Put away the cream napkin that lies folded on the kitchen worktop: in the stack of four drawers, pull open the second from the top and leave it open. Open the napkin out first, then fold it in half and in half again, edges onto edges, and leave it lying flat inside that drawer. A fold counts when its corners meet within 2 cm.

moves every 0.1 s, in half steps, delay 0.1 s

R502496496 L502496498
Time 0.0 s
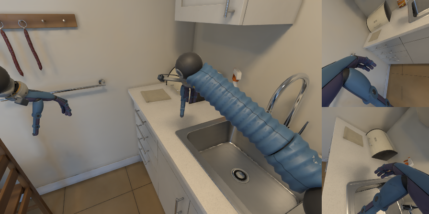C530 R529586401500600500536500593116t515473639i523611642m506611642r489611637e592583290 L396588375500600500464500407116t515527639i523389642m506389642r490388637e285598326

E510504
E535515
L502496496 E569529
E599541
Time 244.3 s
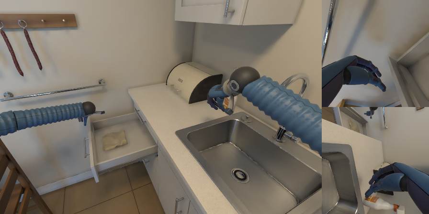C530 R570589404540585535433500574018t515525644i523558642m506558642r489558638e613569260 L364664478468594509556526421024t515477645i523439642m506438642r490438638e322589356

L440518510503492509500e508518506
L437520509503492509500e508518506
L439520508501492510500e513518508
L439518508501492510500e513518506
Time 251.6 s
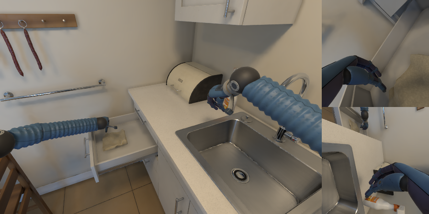C530 R570590404540585535433500574018t515525644i523558642m506558642r489558638e613570260 L394694497482594529513531406025t515478645i523438642m506438642r490438638e339606363

L506516504488496519500
L505518502488496521500
L502520499491498516500
L499522498
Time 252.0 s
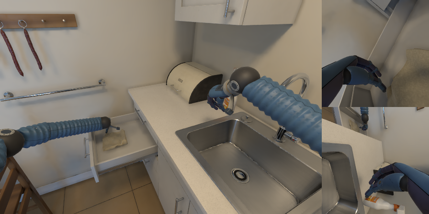C530 R570590405540585535433500574018t515525644i523558642m506558642r489558638e613570260 L394697497471593522511526404025t515478645i523438642m506438642r490438638e348607366

L499518498
L499510498
hold
hold
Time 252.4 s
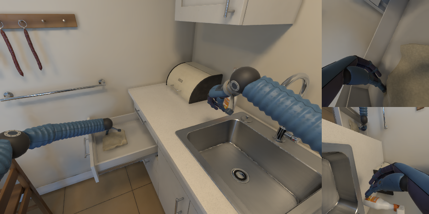C530 R570589404540585535433500574018t515525644i523558642m506558642r489558638e613570260 L394701497468593519511524404025t514478644i523438642m506438642r490438638e351610367

hold
Lt502501500
Lt503501500
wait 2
L497500497t503501500
L494500494
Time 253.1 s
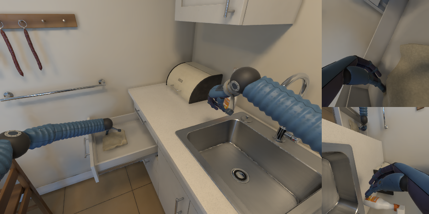C530 R570590404540585535433500574018t515525644i523558642m506558642r489558638e613570260 L394701497468593519511524403025t514478644i523438642m506438642r490438638e351610367

L491500492t503502500
L488500489
L483500489
L482502489t501504500
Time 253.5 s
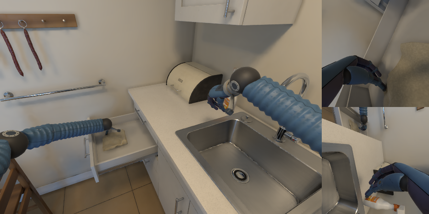C530 R570590404540585535433500574018t515525644i523558642m506558642r489558638e613570260 L393701496468593519511524403023t516477644i523438642m506438642r490438638e349609366

L483502489t500504500
L485500486
L485500488t499505500
L489502491
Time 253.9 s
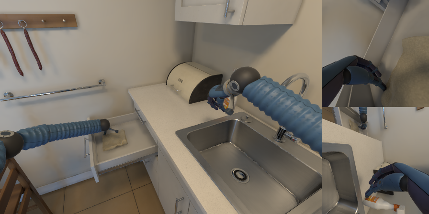C530 R570590404540585535433500574018t515525644i523558642m506558642r489558638e613570260 L390701494468593520511524404024t516477645i523438642m506438642r490438638e345609365

L492502494
L494502496
Lt500503500
hold
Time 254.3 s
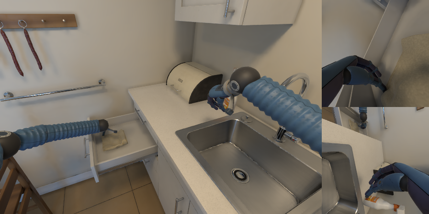C530 R570590404540585535433500574018t515525644i523558642m506558642r489558638e613570260 L388701493468593519511524403026t515479645i523438642m506438642r490438638e343609364

Lt500502500
L497496499
L496486501t500502500
L495476504
L498466505503502501500t499500500
L499456504503506501500t500498500
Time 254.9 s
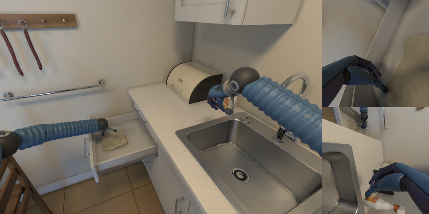C530 R570590405540585535433500574018t515525644i523558642m506558642r489558638e613570260 L387698494468593520511524404028t515481645i523438642m506438642r490438638e342608364

L501446504501512502500
L499440504501518502500e487474498
L499442504503526501500t500499500e480472496
L495450504503532501500
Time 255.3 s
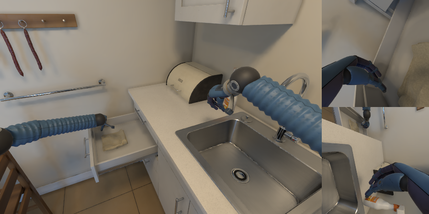C530 R570589404540585535433500574018t515525644i523558642m506558642r489558638e613570260 L387688496469592524500525403026t515479645i523438642m506438642r490438638e338603363

L492460503503534503500
L492466503505534502500
L492468503505536502500
L490472501503536503500
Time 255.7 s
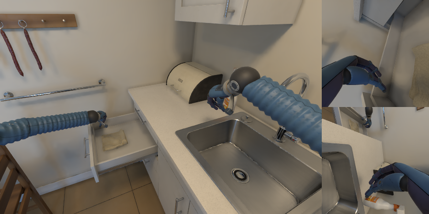C530 R570590404540585535433500574018t515525644i523558642m506558642r489558638e613570260 L386680498474590534476528407025t515479645i523438642m506438642r490438638e330598360

L492478501503536503500
L490482501503536503500e493480498
L491486503503536503500e500476500
L491488503503534501500
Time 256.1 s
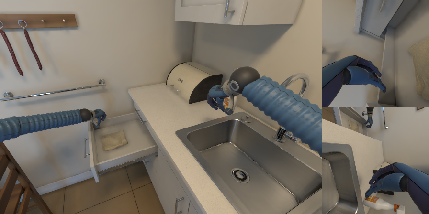C530 R570590404540585535433500574018t515525644i523558642m506558642r489558638e613570260 L384677499481589542451528418025t515479645i523438642m506438642r490438638e324595357

L492492501503528501500
L492492501503524501500e524464513
L494494500501520502500e520480510
L496492501503518501500e503522501
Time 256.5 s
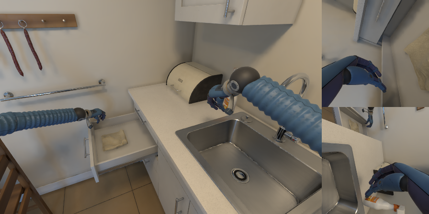C530 R570590404540585535433500574018t515525644i523558642m506558642r489558638e613570260 L383676500489588546435529430025t515479645i523438642m506438642r490438638e324588357

L495494498503516501500e488556496
L494494496501516502500
L495494498501516502500
L497492499503520501500
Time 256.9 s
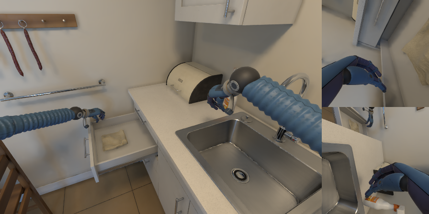C530 R570590404540585535433500574018t515525644i523558642m506558642r489558638e613570260 L382675501494588548427529438025t515479645i523438642m506438642r490438638e321594356

L494492500503524503500
L489494499503520503500
L495494498503514501500
L499494498502508499500
